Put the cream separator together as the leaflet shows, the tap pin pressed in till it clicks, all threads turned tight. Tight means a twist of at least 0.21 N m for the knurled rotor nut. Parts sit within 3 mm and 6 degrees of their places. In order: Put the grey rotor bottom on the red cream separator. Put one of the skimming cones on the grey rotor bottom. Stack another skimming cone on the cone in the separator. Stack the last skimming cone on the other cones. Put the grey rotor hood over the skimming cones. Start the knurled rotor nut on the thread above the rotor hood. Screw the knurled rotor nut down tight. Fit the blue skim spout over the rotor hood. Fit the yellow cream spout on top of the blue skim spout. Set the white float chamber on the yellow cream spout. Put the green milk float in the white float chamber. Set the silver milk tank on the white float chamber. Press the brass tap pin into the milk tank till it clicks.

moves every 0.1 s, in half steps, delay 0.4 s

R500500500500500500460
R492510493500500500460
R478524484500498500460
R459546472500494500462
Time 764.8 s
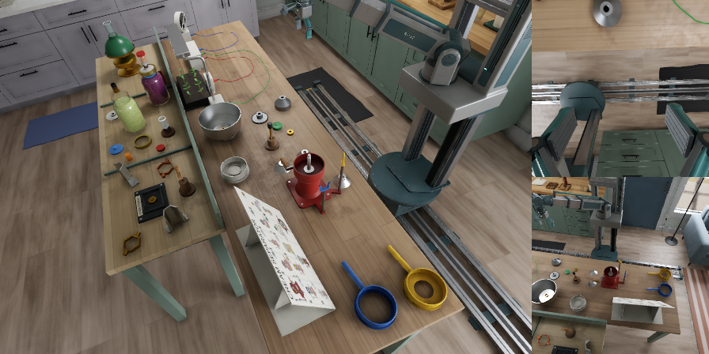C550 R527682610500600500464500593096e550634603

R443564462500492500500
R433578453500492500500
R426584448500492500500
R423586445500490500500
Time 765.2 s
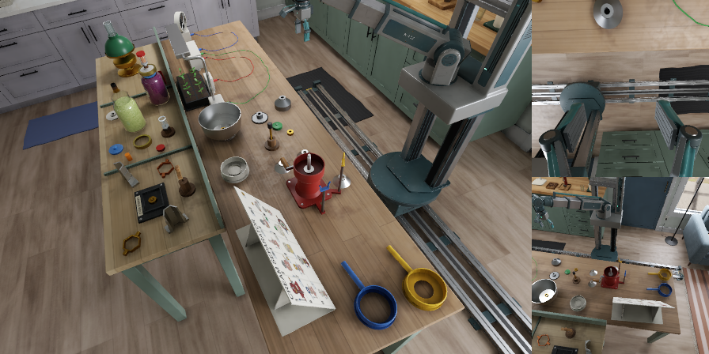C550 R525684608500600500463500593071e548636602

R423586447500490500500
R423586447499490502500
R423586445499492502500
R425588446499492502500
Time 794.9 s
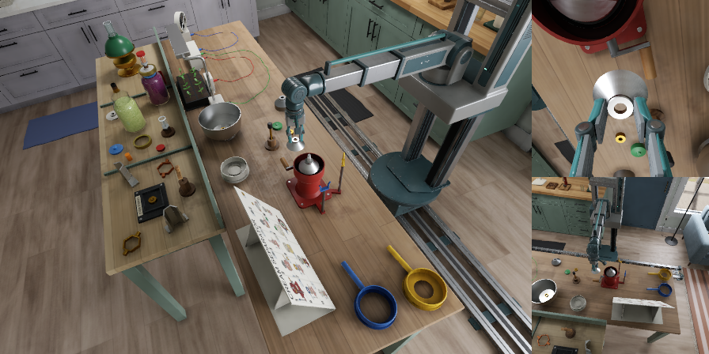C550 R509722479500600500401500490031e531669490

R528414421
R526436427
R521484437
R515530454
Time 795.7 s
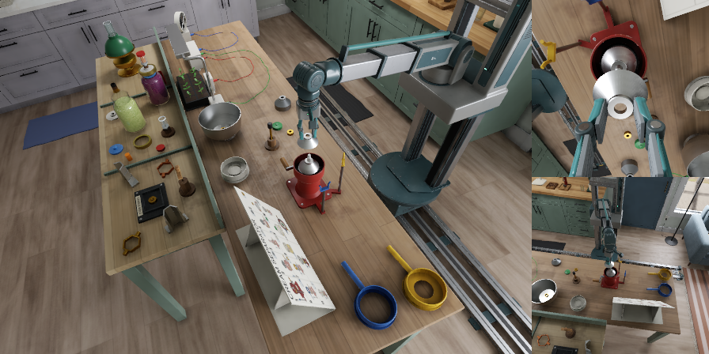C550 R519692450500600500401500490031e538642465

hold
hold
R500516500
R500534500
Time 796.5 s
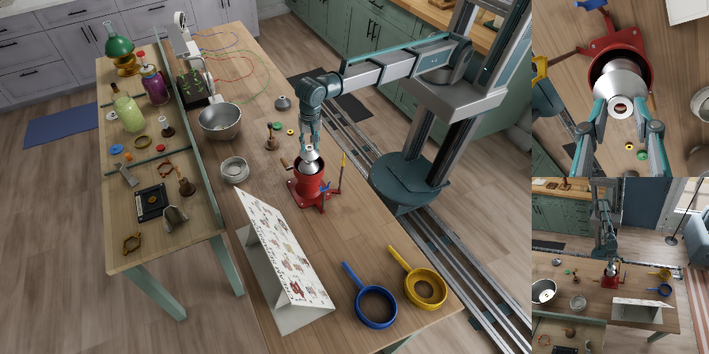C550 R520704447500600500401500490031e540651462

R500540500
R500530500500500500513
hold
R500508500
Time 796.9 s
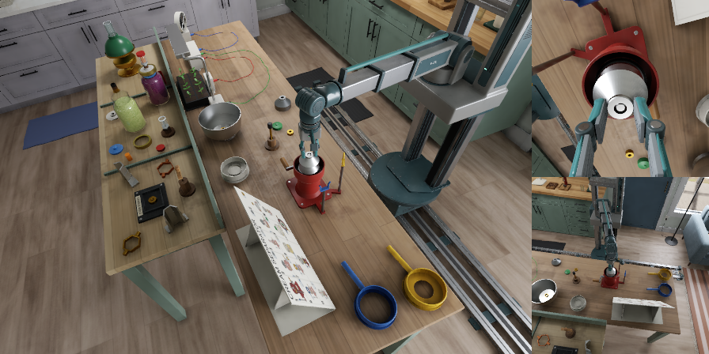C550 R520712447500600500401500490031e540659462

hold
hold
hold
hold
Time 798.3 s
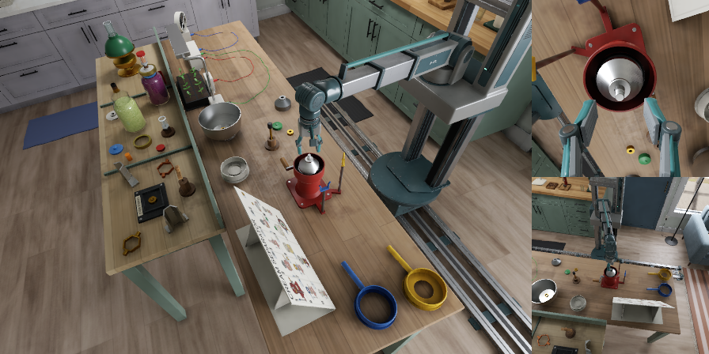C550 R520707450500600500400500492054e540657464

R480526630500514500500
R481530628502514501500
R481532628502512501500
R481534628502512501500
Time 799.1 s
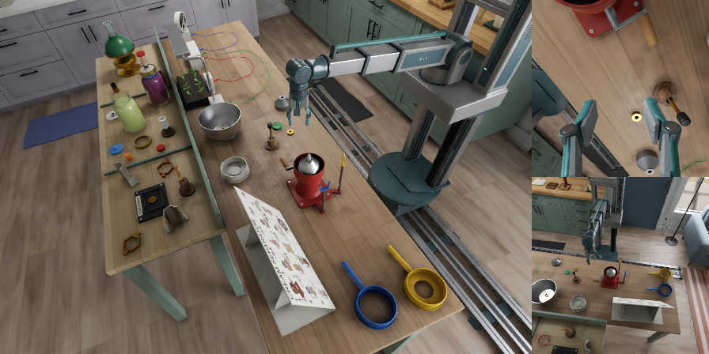C550 R513712493500600500400500509054e536659500

R480540626502512501500
R481540627503512499500
R481540627500512500500
R481538627500512500500
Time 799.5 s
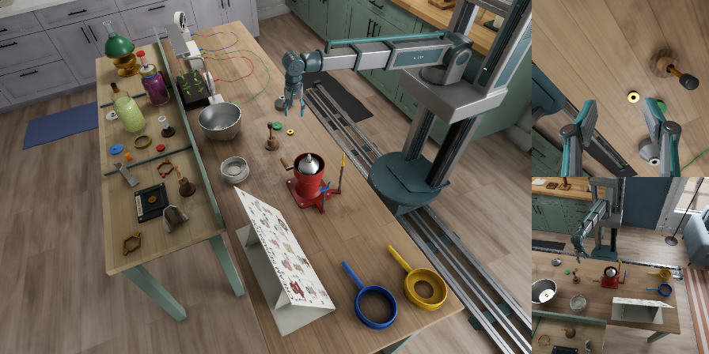C550 R510718515500600499401500517054e534665520

R481540627502512501500
R481540627502512501500
R480540626502512501500
R480540626500512500500
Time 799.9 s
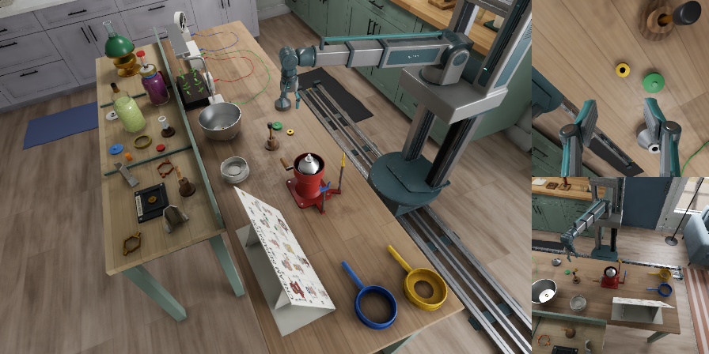C550 R506726538500600499403500524054e531671540

R480540624500512500500
R481538622502512501500
R483536616502512501500
R486530601502510501500
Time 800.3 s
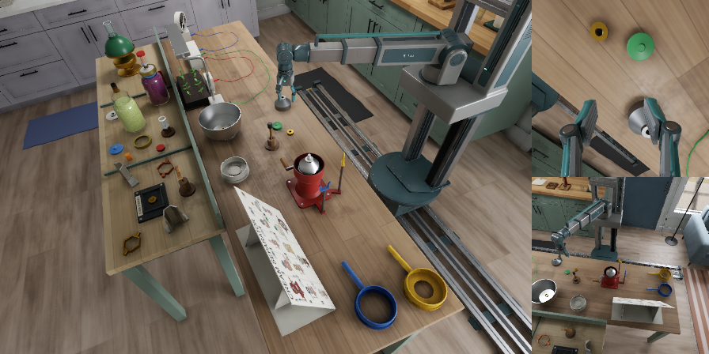C550 R503733560500600500405500531054e528677559

R490524577500508500500
R494514544
R498506520
hold
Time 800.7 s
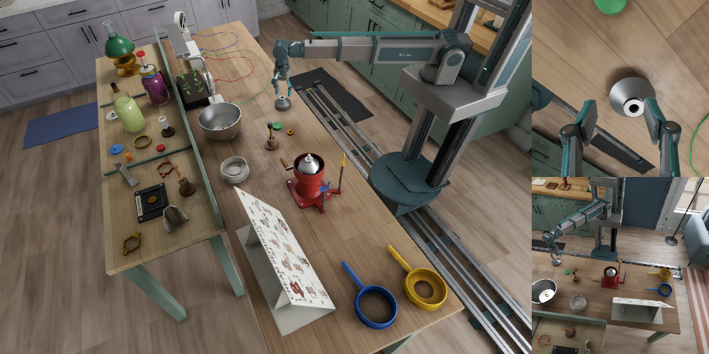C550 R500739582500600500408500538054e525683577

hold
hold
R498522499
R498542499
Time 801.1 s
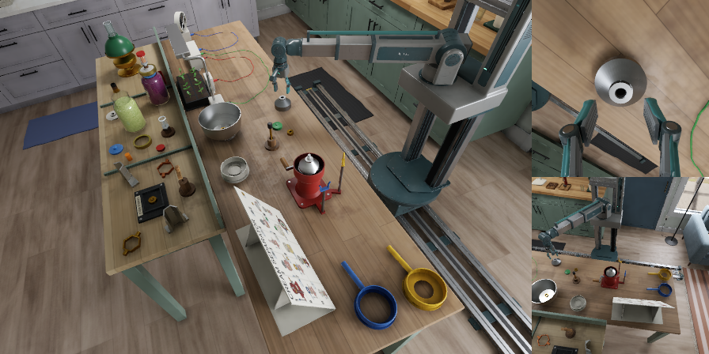C550 R499742589500600499409500541054e523686586

R498556499
R500552500502500501500
R500534500
R500516500
hold
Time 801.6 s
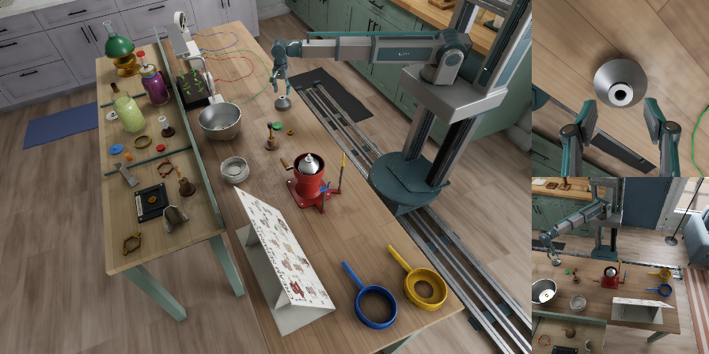C550 R498745590500600500409500541054e523688586

R500502500500500500460
R501500498500500500460
R500500500500500500460
R500500500500500500460
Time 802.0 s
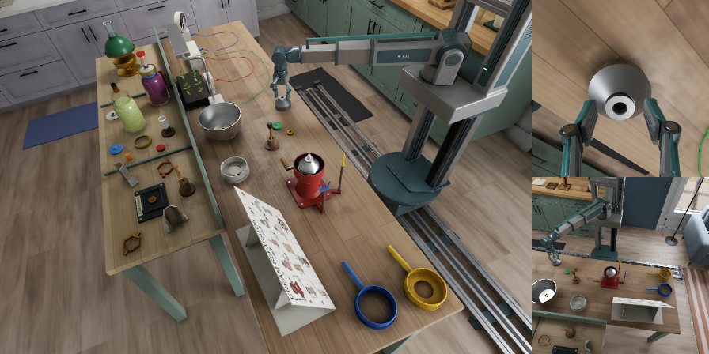C550 R498752590500600500409500541054e523694586

R500500500500500500460
hold
hold
hold
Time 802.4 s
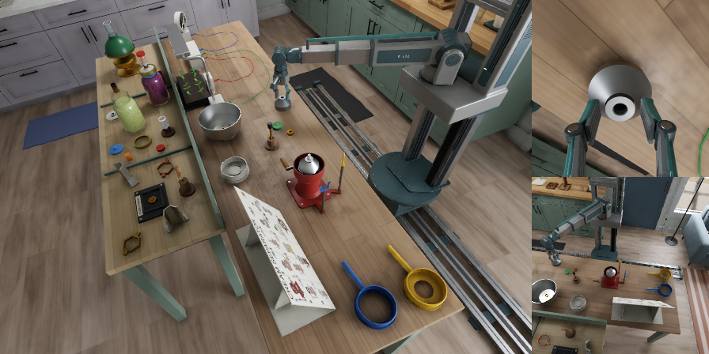C550 R498752589500600500409500541041e523694586

R502480494
R502460486
R507440460
R510432432
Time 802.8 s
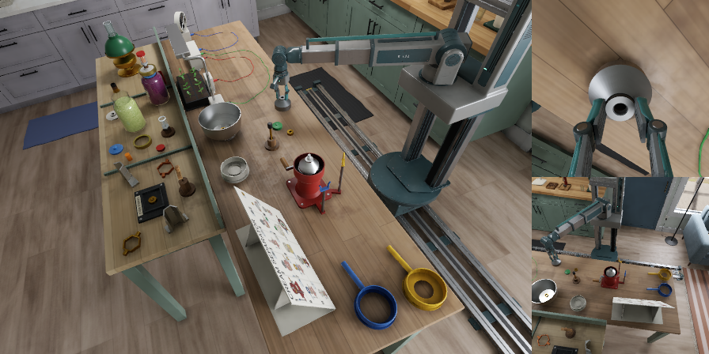C550 R498752590500600500409499541034e523694586

R515432404
R517434392
R519438384
R518440382
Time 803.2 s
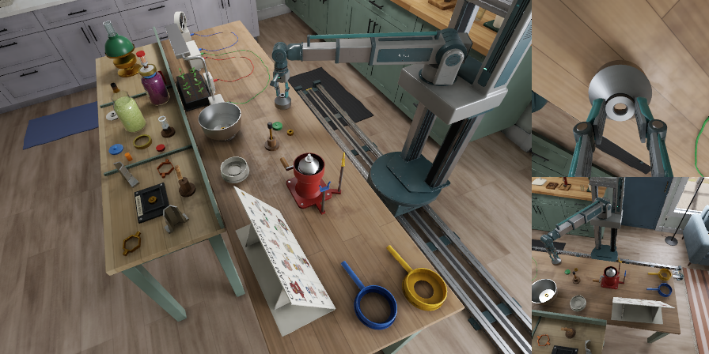C550 R499745585500600500409499541034e524690584

R518444382
R518444382
R520446380
R519446380
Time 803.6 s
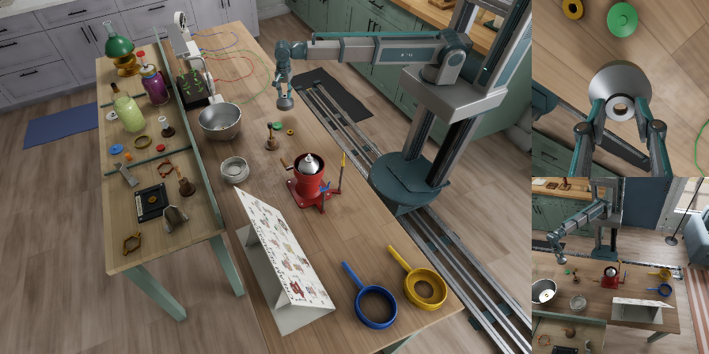C550 R501735569500600501409499541034e527680568

R519446380
R519448380
R519448378
R519450378
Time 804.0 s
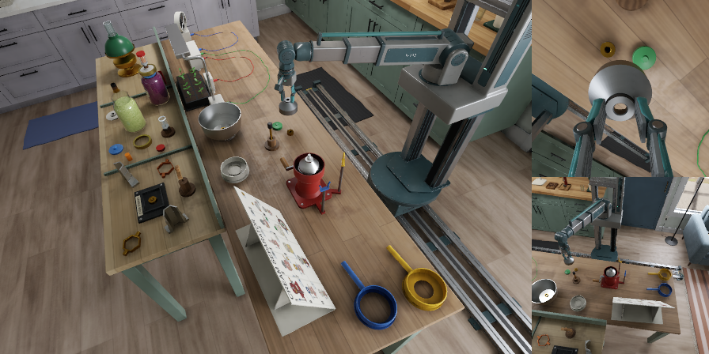C550 R505724545500600501409499541034e530671550

R519448378
R519450380
R519450378
R519450378
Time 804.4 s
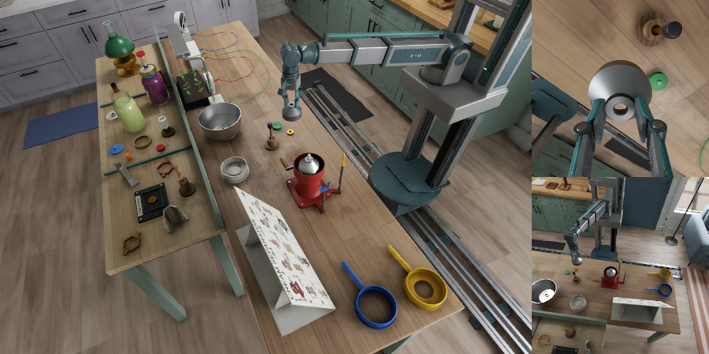C550 R509715524499600501409499541034e532663532

R519452378
R517454377
R518456375
R518458375
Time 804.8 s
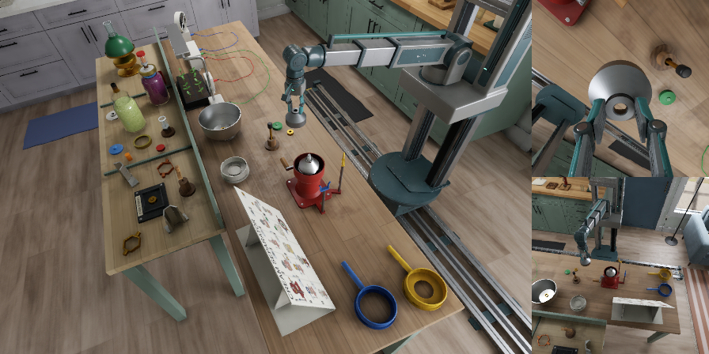C550 R512706502500600501409499541034e535655513

R520460374
R520464374
R520474376
R518486382
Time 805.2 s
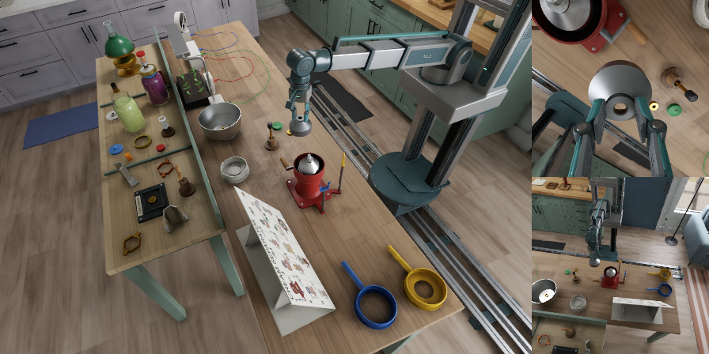C550 R515698480500600501409499541034e537648494

R514508406
R511522436
R506522468
R502512488
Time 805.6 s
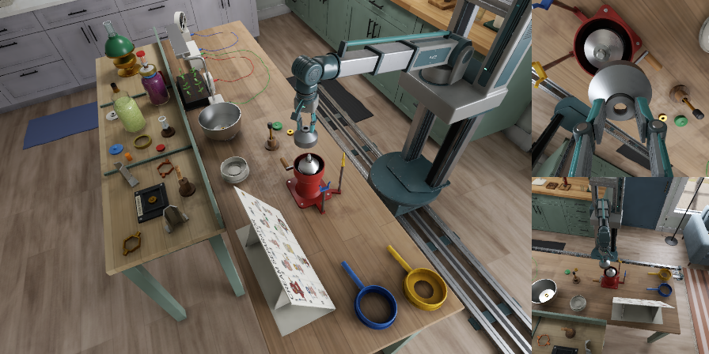C550 R519692458500600501409499541034e539642474

hold
hold
hold
R499514502
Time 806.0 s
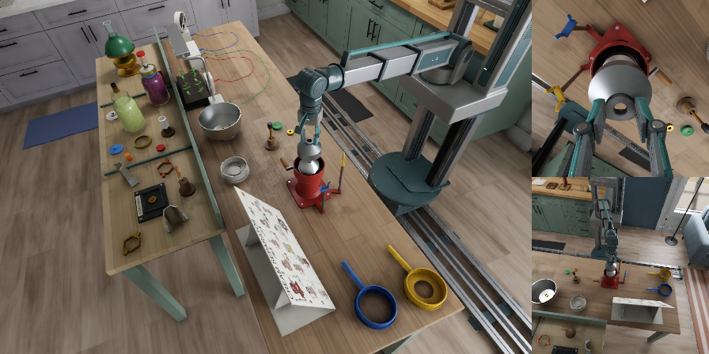C550 R520695447500600501409499541034e540644462

R499532502
R500548500
R500554500
R500554500
R500556500
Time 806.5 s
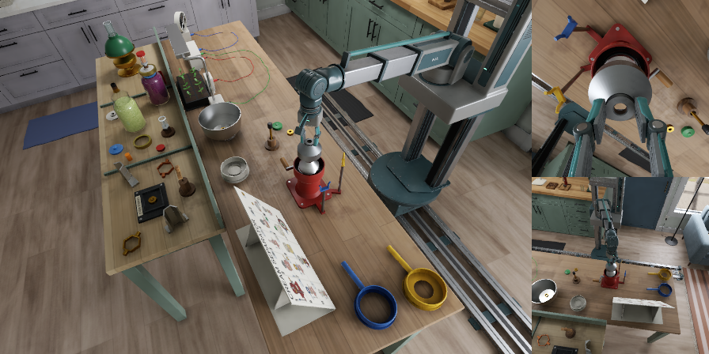C550 R520696447500600500409499541034e540645462

R500554500
R500548500
R500538500
R500528500500500500512
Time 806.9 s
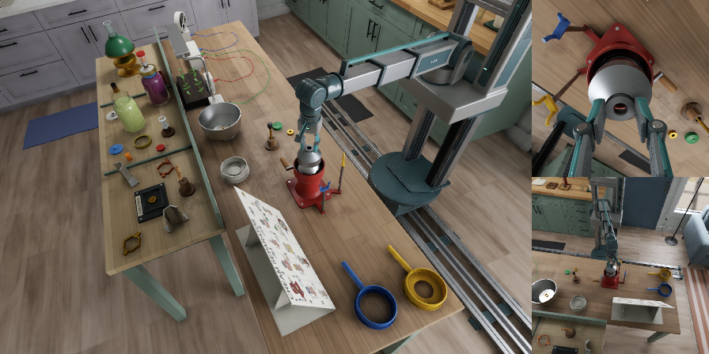C550 R520705447500600500409499541034e540653462

R500516500
hold
hold
hold
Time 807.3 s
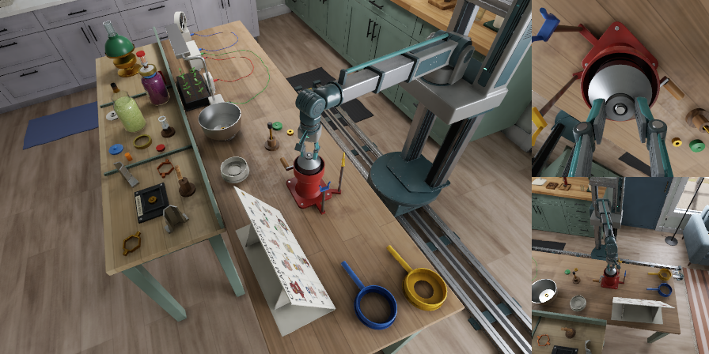C550 R520714447500600501409500541034e540661462

hold
R500480500500500500506
R501464504500498500500
R496462524500488500500
R493478548500476500500
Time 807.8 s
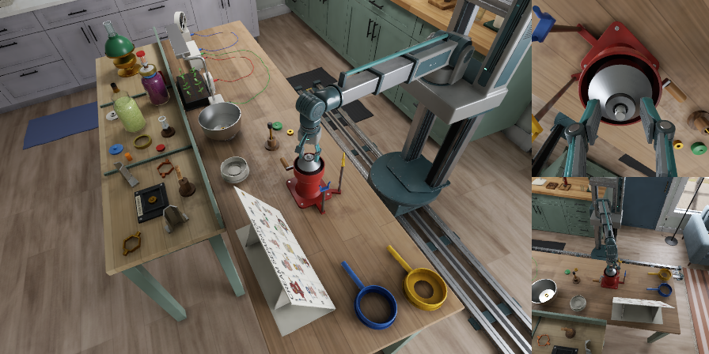C550 R520716447500600500409500541046e540663462

R487504578500466500500
R485528598500462500500
R483546610500460500500
R481554614500460500500
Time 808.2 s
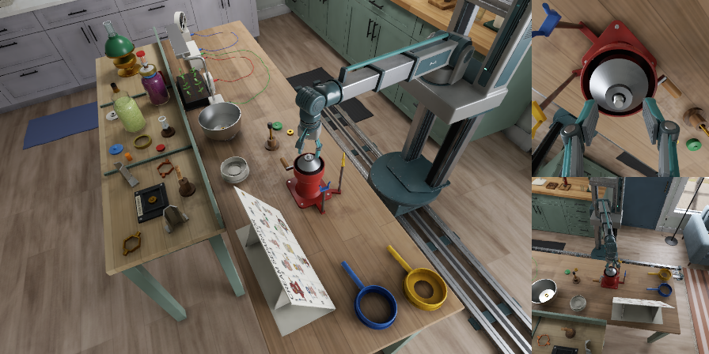C550 R520711448500600500408499539052e540659463

R480556611500462500500
R482558612500464500500
R483560610502464501500
R483562610502464501500
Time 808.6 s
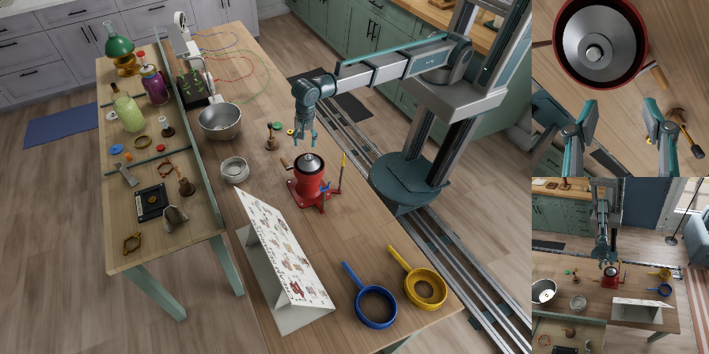C550 R517716466500600500401500515052e539662477

R483564610502466501500
R481562609500466500500
R481562609500466500500
R481562608500464500500
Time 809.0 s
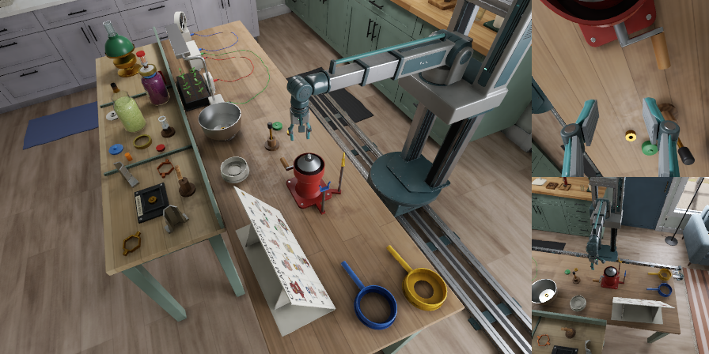C550 R514726486500600500400500492052e537671495

R483562608500464500500
R483562608502466501500
R484560606502466501500
R483558602502468501500
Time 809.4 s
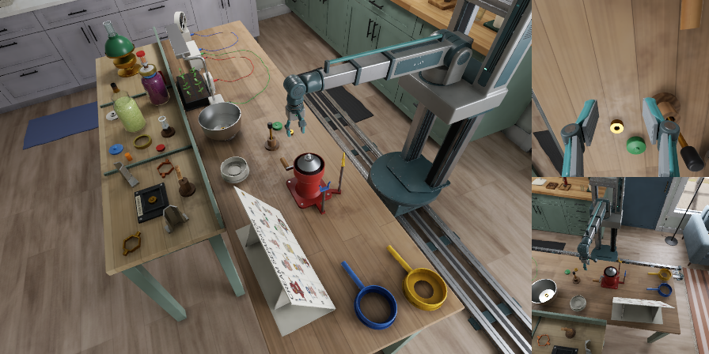C550 R510737505500600500404500471052e534681512

R485548584500474500500
R489536566500480500500
R494520538500488500500
hold
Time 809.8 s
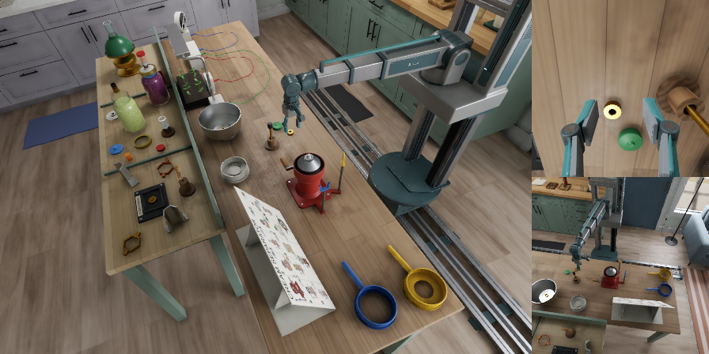C550 R507748525500600500413500452052e532690528

hold
R500500500
hold
R500504500
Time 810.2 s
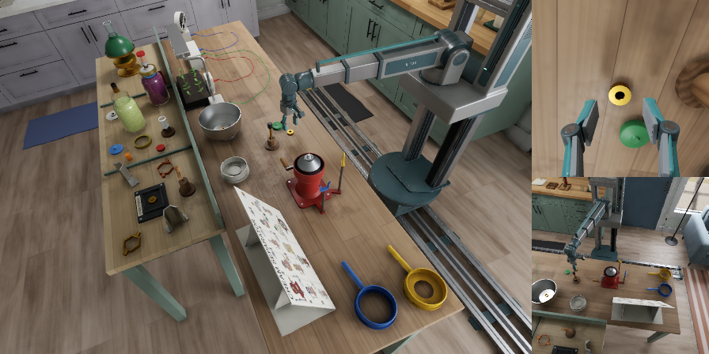C550 R506754535500600500419500442052e530696539

R500522500
R500542500
R500554500
R500552500
R500532500
R500516500
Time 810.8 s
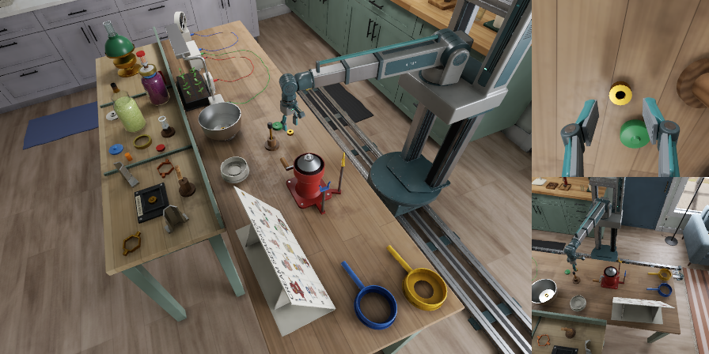C550 R506755535500600500419500442052e530697540

hold
R500500500500500500460
R500500500500500500460
R500500500500500500460
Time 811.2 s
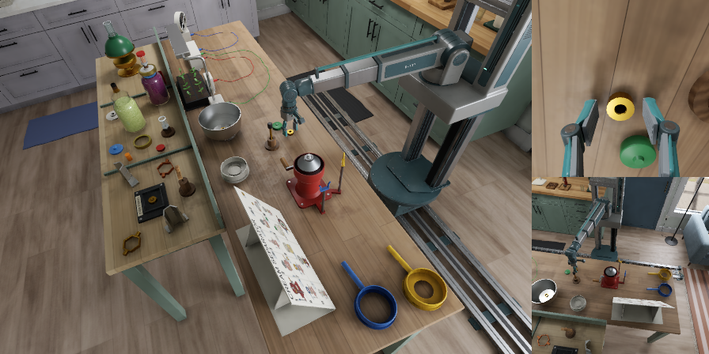C550 R506764535500600500419500442052e530705540

R500500500500500500460
R500500500500500500460
hold
hold
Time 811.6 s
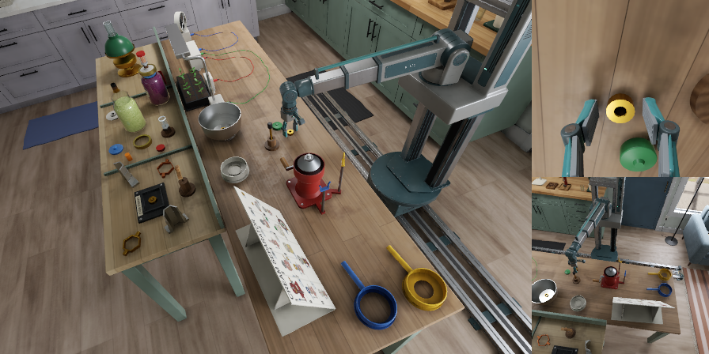C550 R506765535500600500419500442050e530705540

hold
hold
hold
R500478494500494500500
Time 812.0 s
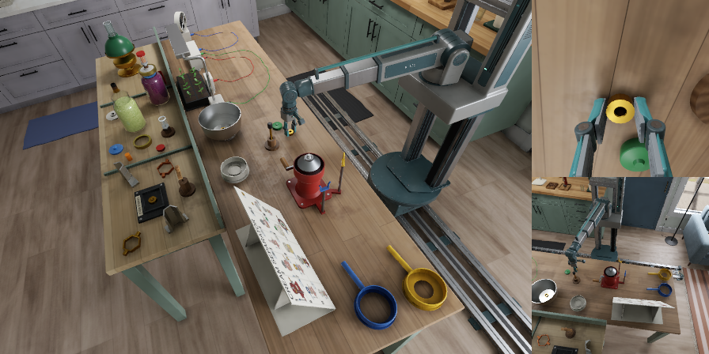C550 R506765535500600500419500442031e530705540

R502454486500488500500
R506430462500476500500
R510420438500466500500
R514416412500458500500
R516418400500456500500
R519422392500454500500
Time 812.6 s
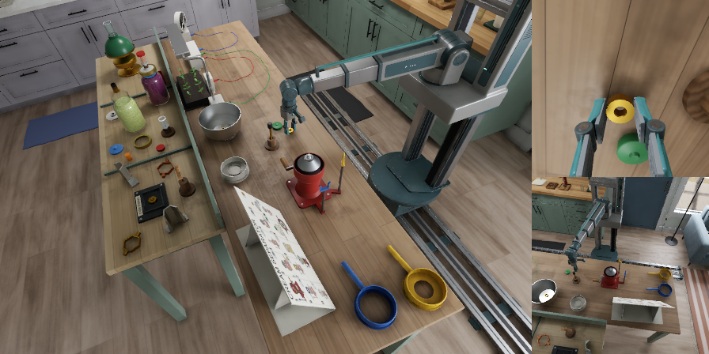C550 R506760534500600500421500438031e530702539

R519424391500456500500
R519428391500456500500
R518430388500456500500
R518430388498456499500
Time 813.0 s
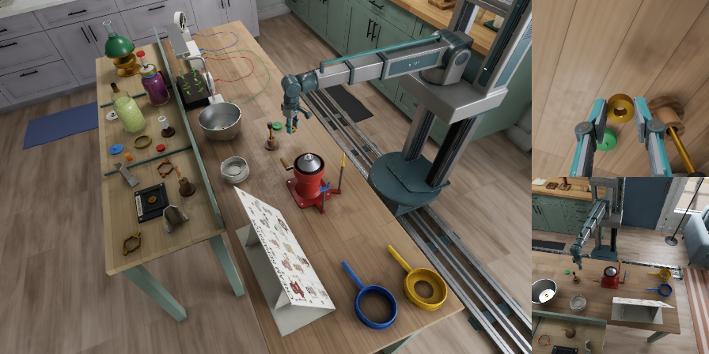C550 R508745519500600500439500421031e532690527

R519430386498456499500
R519430386498456499500
R519432386500456500500
R519434386500456500500
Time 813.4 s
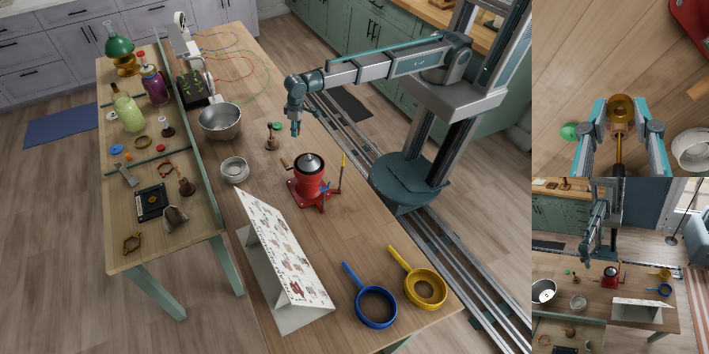C550 R512732499499600501463501407031e535679510

R519436386500456500500
R520438389498454499500
R519444391498454499500
R517454398500456500500
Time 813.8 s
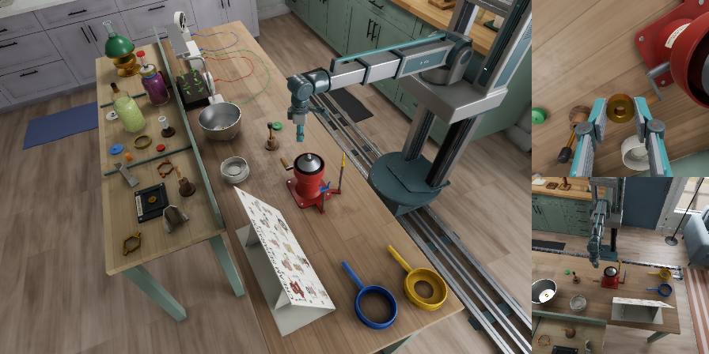C550 R515720479499600500489500401031e537668493

R515468408500458500500
R510488432500464500500
R506504456498472499500
R503510478498484499500
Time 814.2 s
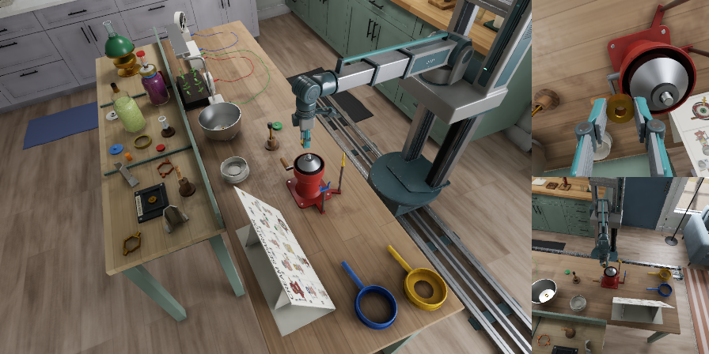C550 R518709459499600500517500401031e539658475

hold
hold
hold
R500510500
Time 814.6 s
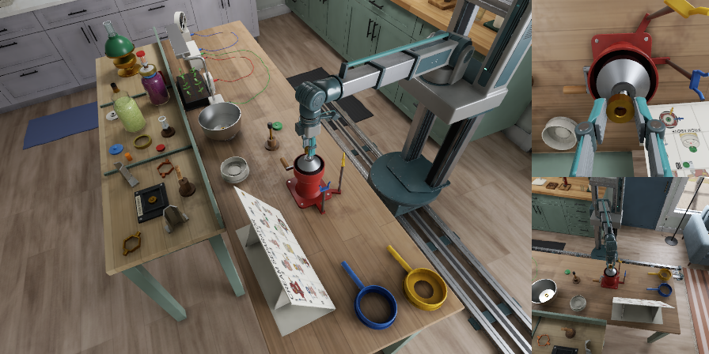C550 R520708448499600500537500407031e540655463

R502520501
R502524501503500499500
R500522500503508499500
R500512500500546500500
R500506500500590500500
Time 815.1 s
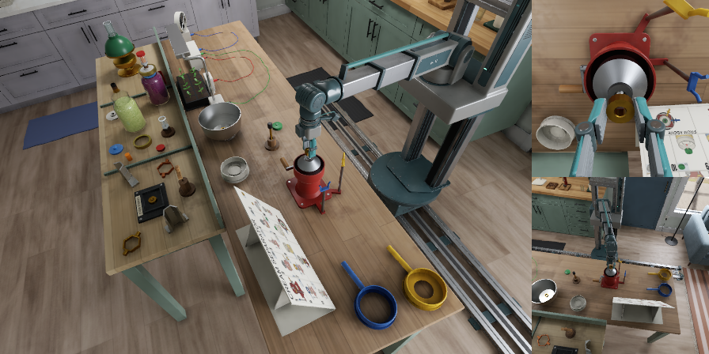C550 R520708447500600499539500408031e540656462

R500500500500620500500
R500500500500632500500
R500500500500636500500
R500500500500636500500
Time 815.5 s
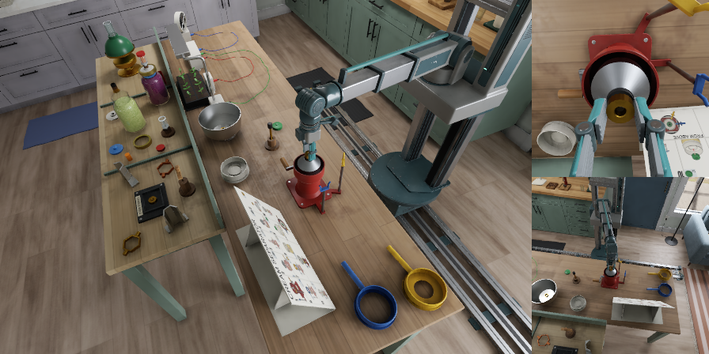C550 R520712447500600500531500405031e540660462

R500500500500636500500
R500500500500636500500
R500500500500636500500
R500500500500636500500
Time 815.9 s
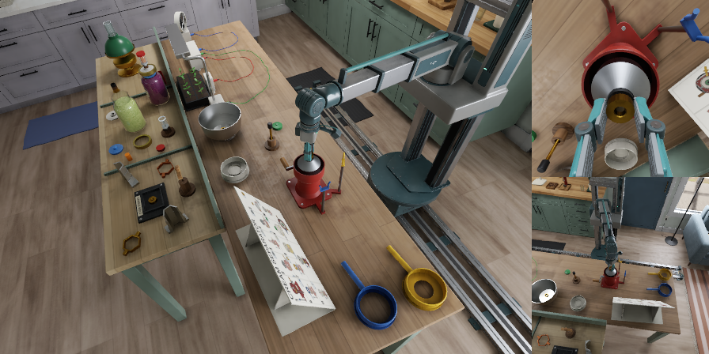C550 R520712447500600500457500410031e540660462

R500500500500636500500
R500500500500638500500
R500500500500638500500
R500500500500636500500
